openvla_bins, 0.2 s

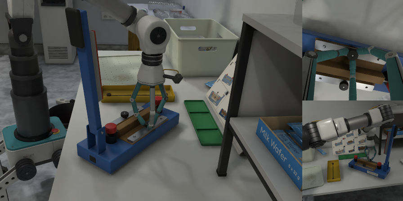R -7 72 973, -5 89 46, -79 25 -56, 20, tips 0 -16 199, 14 8 199, -14 8 199. Base. Camera 1282, 4 -89 -45

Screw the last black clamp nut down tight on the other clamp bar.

128 128 128 129 104 116 9 128 121 130 136 132 131 121 134 131 128 128 128
